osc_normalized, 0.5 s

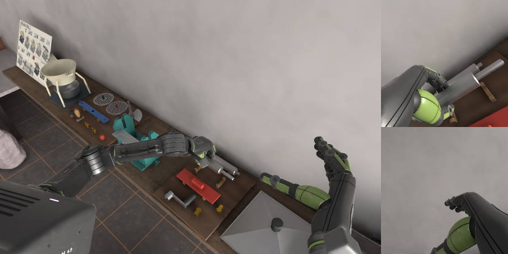R 435 -162 487, 38 90 -19, 91 -34 22, 96, tips 15 -12 123, 21 106 124, 4 106 125, -13 107 122, -28 104 102. L 578 160 97, 13 0 -99, -99 1 -13, 22, tips 16 -30 123, 23 -66 124, 7 -66 124, -10 -42 56, -22 -42 51. Camera 116 -229 837, 52 51 -68, 68 -73 -3

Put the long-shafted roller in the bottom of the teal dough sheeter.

[0.001, 0.003, 0.000, 0.000, 0.000, 0.000, -1.00, 0.000, 0.000, 0.000, 0.000, 0.000, 0.000, 0.000, 0.000, 0.000, 0.000, 0.000, 0.000, 0.000, 0.000, 0.000, -0.145, 0.535, 0.465, -0.004, 0.442, 0.019, 0.86, 0.000, 0.000, 0.000, 0.000, 0.000, 0.000, 0.000, 0.000, 0.000, 0.000, 0.000, 0.000, 0.000, 0.000, 0.000]
